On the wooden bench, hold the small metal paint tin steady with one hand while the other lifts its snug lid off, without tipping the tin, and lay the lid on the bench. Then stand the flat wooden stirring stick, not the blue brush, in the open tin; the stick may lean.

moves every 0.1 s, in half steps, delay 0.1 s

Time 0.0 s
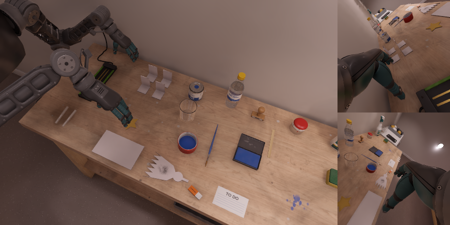C558 R451665361499600500590501457096t515488623i521606624m504606625r487607622e357634316 L439720481499600500410499543096t515512623i521394624m504394625r487393622e347722512

hold
R500496500 L500496500
R500484500e500484500 L500484500e500484500
R500468500e500468500 L500468500e500468500
R500452500e500454500 L500454500e502456500
R500448500e500452502 L500448500e506456501
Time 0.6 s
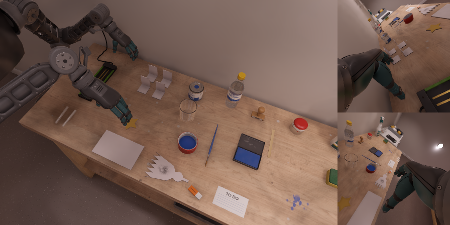C558 R451662361499600500590501457096t515488623i521606624m504606625r487607622e357630316 L439717481499600500410499543096t515512623i521394624m504394625r487393622e347719512

R500448500e500454502 L500448500e506456501
R502454500e500456502 L500454500e502456502
R500460500e500458500 L500458500e500456500
R500458500e500456500 L500458500e500456500
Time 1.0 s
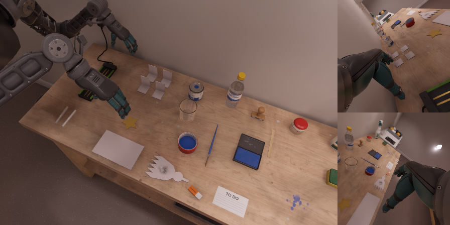C558 R451652361499600500590501457096t515488623i521606624m504606625r487607622e357621317 L439707481499600500410499543096t515512623i521394624m504394625r487393622e348710512

R500456500e500458500 L500458500e500456500
R500458500e500458500 L500460500e498458500
R500460500e500458500 L500458500e500458500
R500464500e500460498 L500464500e496458498
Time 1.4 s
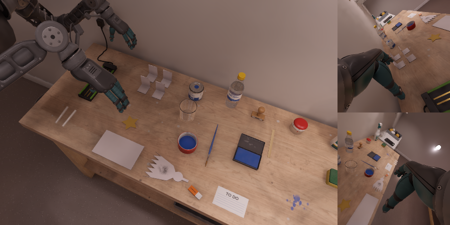C558 R451642361499600500590501457096t515488623i521606624m504606625r487607622e357610317 L439697481499600500410499543096t515512623i521394624m504394625r487393622e348699512

R500474500e500468498 L500476500e492464497
L500492500e492480497
hold
hold
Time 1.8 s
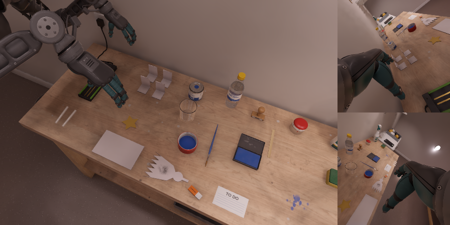C558 R451638361499600500590501457096t515488623i521606624m504606625r487607622e357606316 L439693481499600500410499543096t515512623i521394624m504394625r487393622e347694512

hold
hold
R496506500504500500500t500502501i500499501m500499500r500497500 L507504489t500491501i500509501m500509500r500510500
R492514499508498497500t500511503i500494502m500496501 L518510478500498500500t500496501i500502501m500501500r500506500
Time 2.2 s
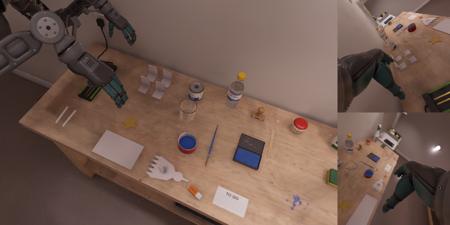C558 R450638361499600501590501457096t515489623i521605624m504606625r487606622e357606316 L439693481499600500410499543096t515510624i521397625m504396625r487396622e347694512

R484530498514498495500t500506502i500497501m500498500 L530520457500494500500t500482503i500510502m500507500r500507500
R476540496517498492500t500499500i500499500m500498500 L538528440500492500500t500495500i500505500r500504500
R468552497523496492500i500501500 L541532426500492498500i500501500r500504500
R464556498527494491500 L538532420500492498500i500497498m500503500
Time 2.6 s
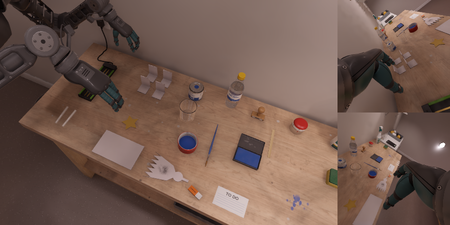C558 R446646361504599513591501459094t515492624i521600626m504603626r487604622e351613308 L446698470499600500408499539080t515499625i521405627m504403625r488404622e354696508

R463560496529494491500i500503499 L530530413500490498500i500500499
R463560496529496491500 L523526409500490498500
R463560496529496491500 L513524404500492498500i500502500m500501500
R464560498529496489500 L504520403500492498500
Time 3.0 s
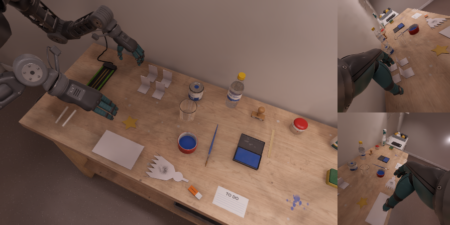C558 R439658361510594532593503462096t515491624i521603625m504603626r487604622e340624297 L451704451500600500406500533081t515501624i521405626m504405625r488404622e360698499

R464562498527496489500 L496518402498492500500
R464562498527494491500 L490514402498492500500
R464562498529494491500 L482510403500492500500
R463562496529496489500 L476506402500494498500e511506453
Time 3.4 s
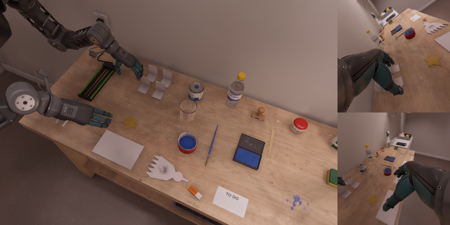C558 R433668362514586548594503466096t515491624i521603625m504603626r487604622e331632292 L450707434500600500404500528081t515501624i521405626m504405625r488404622e362700490

R463562496529496489500 L470506400500494498500e519502464
R466562497527496489500 L466504403500494500500e527496473
R464562498527496491500 L462500403498494500500e532494475
R464562498529496491500 L458498404498494500500e538490476
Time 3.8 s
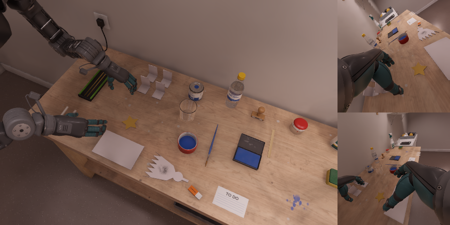C558 R426680362519574565595503469096t515491624i521603625m504603626r487604622e318642288 L444708414501600500403501524081t515501624i521405626m504405625r488404622e366701482

R464564498529494489500 L453498406500494500500e541488472
R466564497529494489500 L453496408500494500500e541488464
R466564497527496491500 L451494408e544484461
R466560499527496491500 L449494411498496500500e550480461
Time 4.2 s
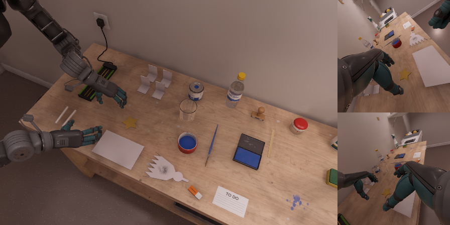C558 R419693362521558579596502473096t515491624i521603625m504603626r487604622e308648287 L434707395501600500402501519081t515501624i521405626m504405625r488404622e374698476

R474550501523498492500 L457494426500496500500e534482458
R481538494517498492500e535444492 L462496437e509492453
R481530494514498495500e528466497 L466494445500498500500e495498452
R478530502512496497500 L470496457
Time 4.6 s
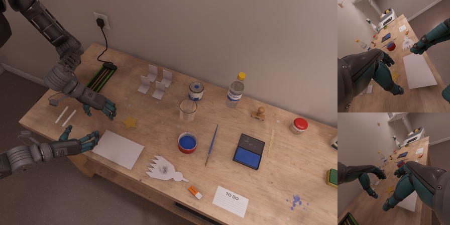C558 R414702361522544587597500475096t515491624i521603625m504603626r487604622e310641285 L426706380502600500402502517081t515501624i521405626m504405625r488404622e381695467

R488520501510498497500 L479498470500498500500
R494510501 L490498483
hold
hold
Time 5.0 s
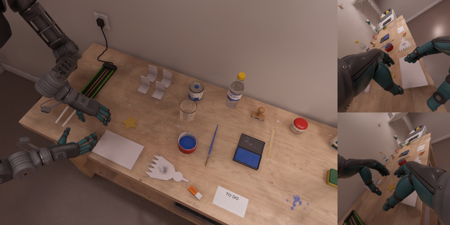C558 R411705362522539589597500476096t515491624i521603625m504603626r487604622e313640286 L422705374502600500401502516081t515501624i521405626m504405625r488404622e379695460

L500500500
B501500501
B509500509
B522500523
B538500540
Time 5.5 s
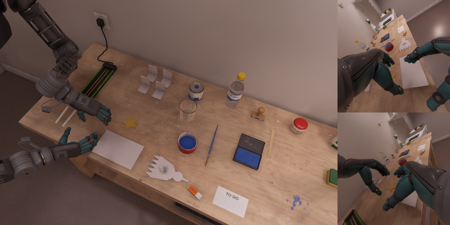C558 R413706363520539590597500478096t515491624i521603625m504603626r487604622e315640285 L423706375502600500401501515081t515501624i521405626m504405625r488404622e380695460

B551499553
B559497561
B562494564
B561492564
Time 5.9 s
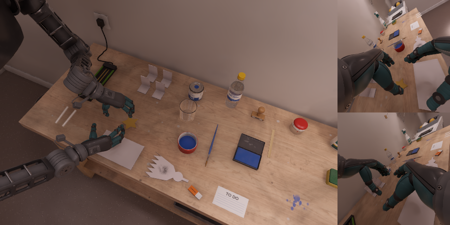C558 R441705370507539592600500493096t515491624i521603625m504603626r487604622e350640279 L449705384502600500400502500081t515501624i521405626m504405625r488404622e391695461

B555490559
B545490549
R496502500 B532491535
B517495518
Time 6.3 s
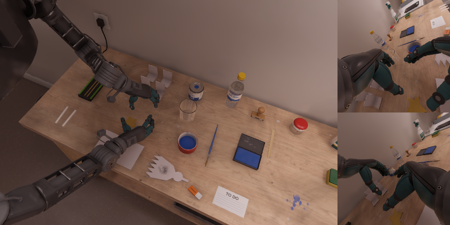C558 R468705379491539592600500510096t515491624i521603625m504603626r487604622e399640275 L474705394502600501401502483081t515501624i521405626m504405625r488404622e405695461

B508497510
B513496515
B527491531
B542485547
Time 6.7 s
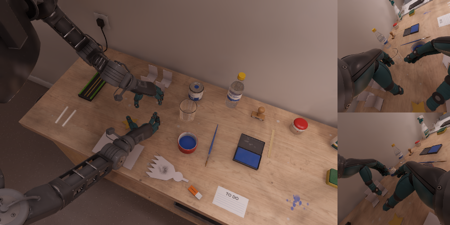C558 R471706382488539591599501513096t515491624i521603625m504603626r487604622e405640275 L476706397501600501402501479081t515501624i521405626m504405625r488404622e406695461

B552479558
B557475565
B557472566
B552471563
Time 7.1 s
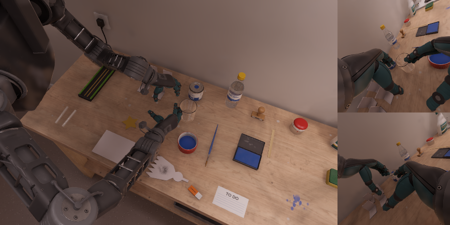C558 R494705391473539588596500529096t515491624i521603625m504603626r487604622e443640275 L497706407502600501407502464081t515501624i521405626m504405625r488404622e415695460

B544473555
B533478543
B521485527
B509492513
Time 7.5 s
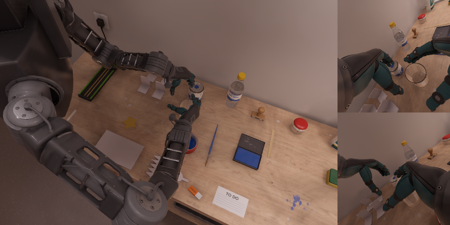C558 R512705400460539583590500543096t515491624i521603625m504603626r487604622e484640279 L513705416502600501413502450081t515501624i521405626m504405625r488404622e425695456

B508493512
B516487524
B529477542
B538467557
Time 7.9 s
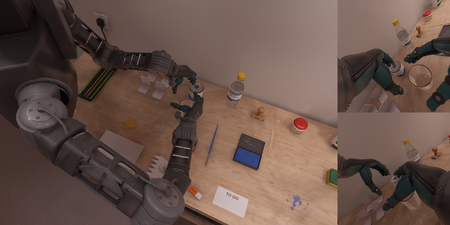C558 R517705405455539580587500549096t515491624i521603625m504603626r487604622e498640281 L516706421501600501417502444081t515501624i521405626m504405625r488404622e427695454

B544459567
B545455570
B542454569
B535457562
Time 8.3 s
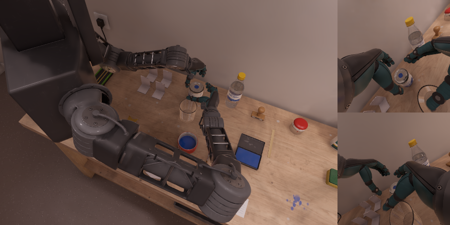C558 R531705414442539571578500563096t515491624i521603625m504603626r487604622e528640288 L528705430501600501427502431081t515501624i521405626m504405625r488404622e433695449

B526464550
B517475535
L496500500500500500500 B508488517
L496500502
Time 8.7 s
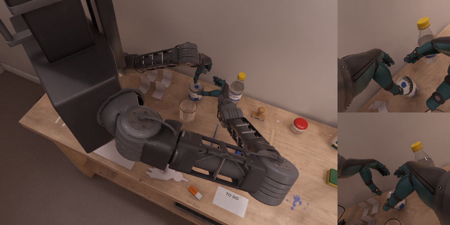C558 R540705421433539563569500573096t515491624i521603625m504603626r487604622e556640297 L535705436501600501437502422081t515501624i521405626m504405625r488404622e438695442

hold
hold
hold
hold
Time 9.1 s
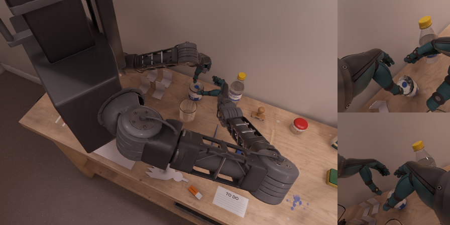C558 R539705421433539563569500573096t515491624i521603625m504603626r487604622e557640298 L534705437501600501437502422081t515501624i521405626m504405625r488404622e438695442

hold
R500506498 L500504498
R502514496 L500508496
R502530496 L497516494
R504542500 L493522495
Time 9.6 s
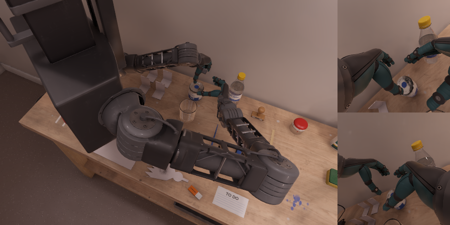C558 R540706421433539563569500573096t515491624i521603625m504603626r487604622e557640298 L534706436501600502437502422081t515501624i521405626m504405625r488404622e438695442

R507554509 L490528499
R510560517 L486530503
R510564523 L485528510
R508562523 L483522514
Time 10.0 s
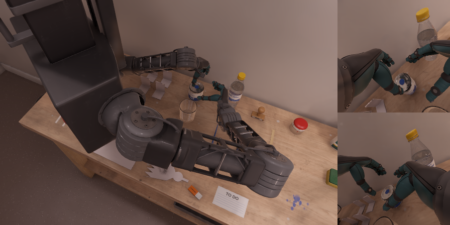C558 R541716423433539563569500573096t515491624i521603625m504603626r487604622e557645304 L532711436501600501437502422081t515501624i521405626m504405625r488404622e435697441

R504550520 L487514511
R503534512 L491506509
R502518504
hold
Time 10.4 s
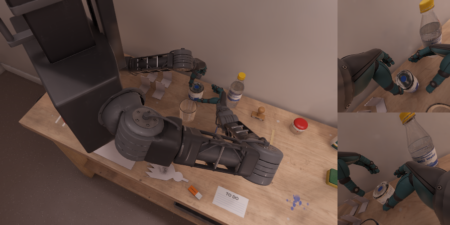C558 R542727427433539563569500573096t515491624i521603625m504603626r487604622e556651312 L530715438501600502437502422081t515501624i521405626m504405625r488404622e431697443

hold
L500500500
R498500502t500506501i500494501m500496500r500495500
R493506509 L502502498
R483512516t500505500i500495500m500496500r500495500 L504506496
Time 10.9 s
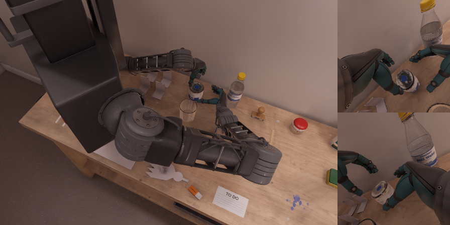C558 R542728427433539563569500572094t515492624i521601626m504602626r488602622e556651312 L530715438501600501437502422081t515501624i521405626m504405625r488404622e430697443

R472522525t500503500m500496500r500495500 L505508493500502500500
R461528534500502498500t500503500i500497500m500496500r500495500 L505510491
R460532538t500504500i500496500m500495500r500495500 L503508494
R461528536m500495500r500495500 L501506494
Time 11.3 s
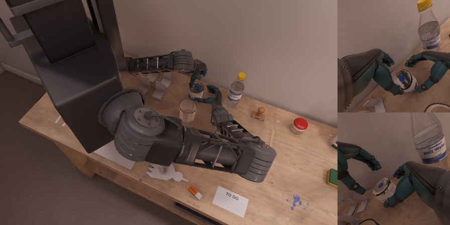C558 R538732431433539564569500572082t515498625i521595626m504596626r488595622e554657315 L531716437501600501436502423081t515501624i521405626m504405625r488404622e431698442

R473520527t500503500i500497500m500495500r500495500
R482514518t500503500i500497500m500495500r500495500
R491506509t500503500i500497500m500495500r500495500
Rt500503500i500497500m500495500r500495500
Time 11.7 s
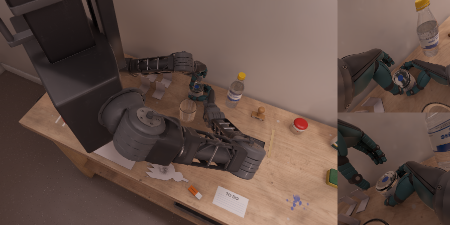C558 R531736437434539564569500572073t515502625i521591626m504590626r488589622e551663319 L531717436501600501436502423081t515501624i521405626m504405625r488404622e431698442

Rt500503500i500497500m500495500r500495500
Rt500499500i500497500m500500499r500501500
Ri500497500m500501500r500501500
Ri500497500
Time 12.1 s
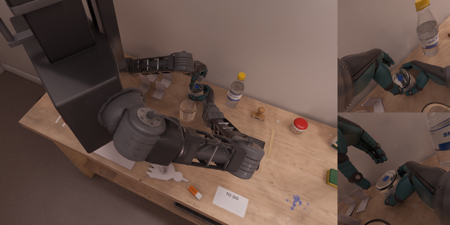C558 R531736438434539564569500572068t515503625i521587626m504586625r487585622e550663320 L531717436501600501436502423081t515501624i521405626m504405625r488404622e431698442

Ri500496500
Rt500506501i500498500m500498500r500499500
R500502500t501521499i500491499m500494499r500497500
R500506500t502534496i500484498m500490498r500495500
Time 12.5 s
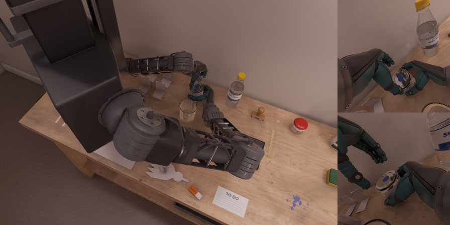C558 R531736438434539564569500572067t515503625i521585626m504586626r487586622e550663320 L531717436501600501436502423081t515501624i521405626m504405625r488404622e431698442

R500512500t502536494i500480497m500489498r500494500
R500514500t501537494i499478497m500487498
R500514498
Rr500494499
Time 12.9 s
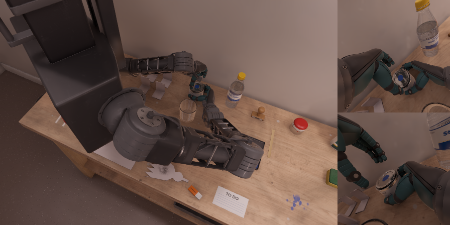C558 R531737438434539564569499572063t518506625i522584625m505585625r488585622e550664320 L531717436501600501436502423081t515501624i521405626m504405625r488404622e431698442

Rt498537493
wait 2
L504506504
R498514496 L507512507
L512520515498500502500
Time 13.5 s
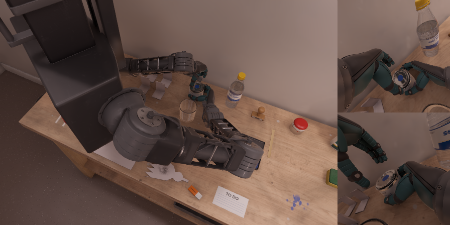C558 R531737438434539564569498572063t518506624i522584625m505585625r488584621e550664320 L531718437501600501436502423081t515501624i521405626m504405625r488404622e431698442

Rt496537494r501494500 L514526519
R498512496 L514524517
L507518511500498500500
L503508506
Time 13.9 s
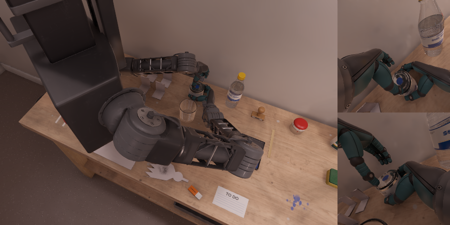C558 R531737438434539565569498572063t518506624i522584625m505585625r488584621e550664320 L534722440500600501436500423081t515501624i521405626m504405625r488404622e432697442

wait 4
Rt495537493
L498500498
hold
hold
hold
L500504500
L500508500500502498500
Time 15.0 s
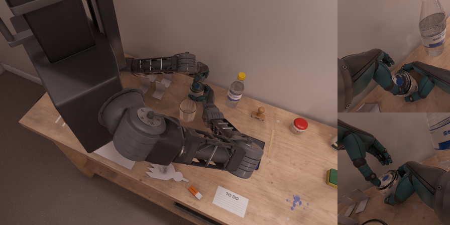C558 R531737438434539565570499572063t517506624i522583625m505584625r488584621e550664320 L534723440500600501437501422081t515501624i521405626m504405625r488404622e432697442

L500510500e495498511
Rt494537494m500489499 L498512500e498496516
L500500500e500500500
L498500498
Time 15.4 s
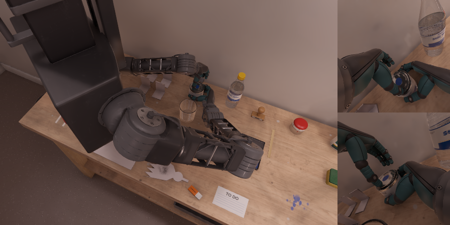C558 R531737438434539565570499572063t517505624i522583625m505584625r488584621e550664320 L534724440501600501436501423081t515502624i521405626m504405625r488404622e431697444

hold
hold
hold
L498500500
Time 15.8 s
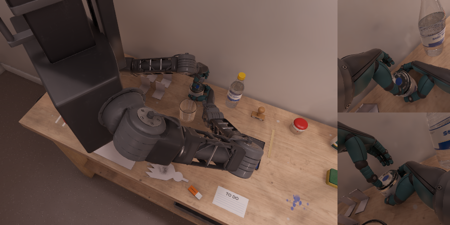C558 R531737438434539564570499572063t517505624i522583625m505584625r488584621e550664320 L534724440501600501436501423081t515502624i521405626m504405625r488404622e431697443

hold
L493498495
L488496485502498500500
L486498477
L486504475
L488510483
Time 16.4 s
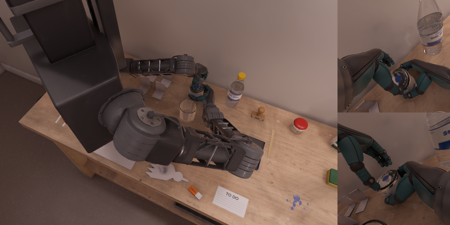C558 R531737438434539564570499572063t517505624i522583625m505584625r488584621e550664320 L532723438501600502437502422081t515501624i521405626m504405625r488404622e430698442

L493518493
L498518500
hold
hold
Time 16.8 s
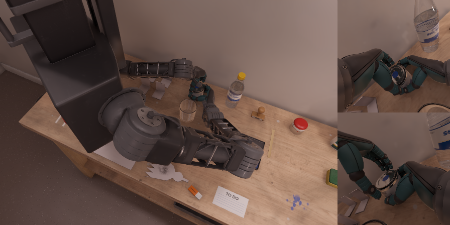C558 R531737438434539564570499572063t517505624i522583625m505584625r488584621e550664320 L531726436501600502437502422081t515501624i521405626m504405625r488404622e429699441

hold
L500500498t500494500i500503500m500505500r500505500
Rt493538493m500489498 L500500498498502500500
Lt500494500i500503500m500505500r500505500
Lt500495500i500503500m500505500r500505500
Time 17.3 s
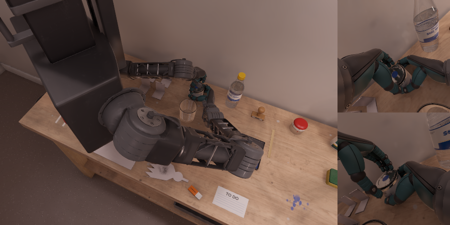C558 R531737438434539564570499572063t516505624i522583625m505584625r488584621e550664320 L531726436501600501437501423072t515496624i521408626m504410625r488409622e428699441

Lt500495500i500503500m500505500r500505500
Lt500495500i500503500m500501500r500505500
Lt499500500i500504500r500505500
Lt500499500i500499500r500502500
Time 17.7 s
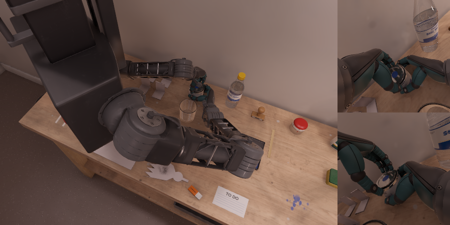C558 R531737438434539564570499572063t516505624i522583625m505584625r488584621e550664320 L531726436501600501436501423067t515493624i521411626m504412625r488414622e428699441

Lt500486499i500505500m500505499
Lt501472497i500513500m500508499
Lt502463494i499520499m500512499
Lt502465494i499519499
Lt503465493i499520498m501514498r500501500
hold
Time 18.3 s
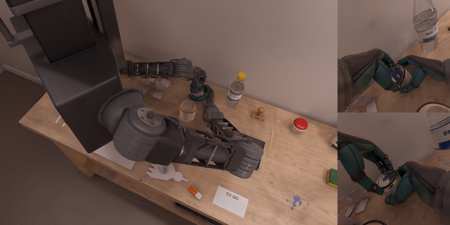C558 R531737438434539564570499572063t516505624i522583625m505584625r488584621e550664320 L531726436501600501436501423063t515490625i521412625m504412625r488417622e428699441

hold
L500500500502498500500
L500498500
L500496500
R498514496 L500494500
L500492500
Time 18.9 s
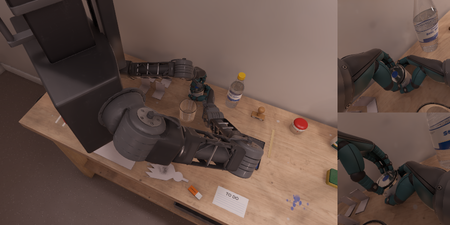C558 R531737438434539564570499572063t516505624i522583625m505584625r488584622e550664320 L531726436501600501437501422063t515490625i522412625m504412625r488417622e429699440

R498512496 L500492500
L498496500
L498496500
L498496500
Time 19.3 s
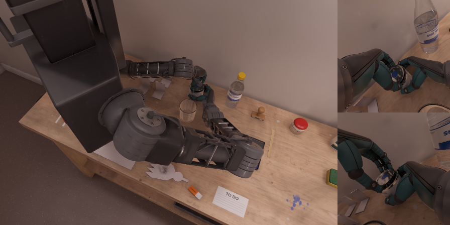C558 R531737438434539564570499572063t516505624i522583625m505584625r488584622e550664320 L531724436501600501437502422063t516490625i521412625m504412625r488417622e429698441

L498496498
L500496498
L500496498
hold
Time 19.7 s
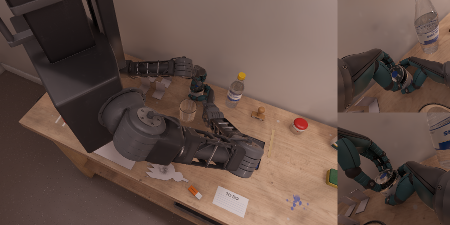C558 R531737438434539564570499572063t516505624i522583625m505584625r488584622e550664320 L531723436501600501437502422063t516490625i521412625m504412625r488417622e429698441

hold
hold
Rt496519499i499490499m500494499r500497500 L498486500
Rt500501500i500499500m500499500r500499500 L498466500
Rt500498500i500502500m500502500r500502500 L500440500
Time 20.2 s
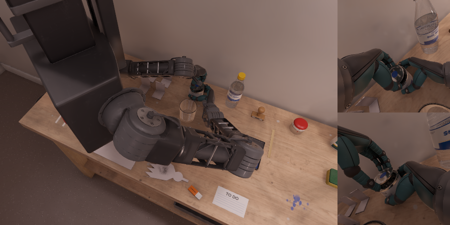C558 R531737438434539564570499572064t516505624i522583625m505585625r488584622e550664320 L531722436501600501437502422063t516490625i521412625m504412625r488417622e430698441

Rt499497500i500504500m500504500r500504500 L496424498
Rt499492500i500511500m500510500r499511500 L484436502
R500506496t499490500i499514500m499512500r497515500 L467462507
R507496489t499494500i499509500r497517499 L445492509t501465492e460506520
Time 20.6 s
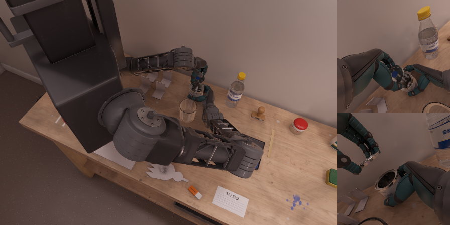C558 R531738438434539564569499572075t516500624i522590625m505590625r490587621e550664320 L530709436501600501437502422063t516490625i521412625m504412625r488417622e433697441

R518484480t499499500r496514499 L430508507
R533462465t500502500r496508499 L423520496
R541442452r499498500 L426528483
R536424442498502500500t500501500r501494501 L434544466
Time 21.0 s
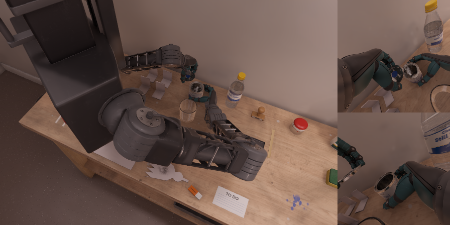C558 R534734434434540564570500572089t515494624i521599625m504599625r486605621e552661316 L517709437501600501437502422063t516490624i521412625m504412625r488417622e422699444

R524414441494504501500 L445558455
R514408442492506499500r501497501 L456572446
R513410446492508499500 L469576447e458502482
R510432461492508499500 L482560462
